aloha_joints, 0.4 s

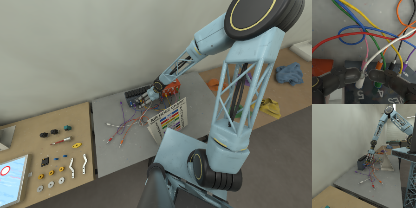R joints -17 38 35 128 -36 11 -64, 389 447 87, -5 29 -95, -78 58 22, 13, tips 0 -18 158, 30 120 161, 0 18 160, -30 121 161. Torso joints 585. Camera -2 229 867, 42 19 -89, 40 -92 0
[-0.295, 0.670, 0.613, 2.228, -0.625, 0.197, -1.110, 0.09, 0.000, -0.018, 0.158, 0.030, 0.120, 0.161, 0.000, 0.018, 0.160, -0.030, 0.121, 0.161, 0.585]

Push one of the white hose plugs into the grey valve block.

[-0.292, 0.670, 0.614, 2.226, -0.625, 0.199, -1.112, 0.11, 0.000, -0.021, 0.158, 0.030, 0.123, 0.158, 0.000, 0.019, 0.160, -0.030, 0.124, 0.157, 0.585]
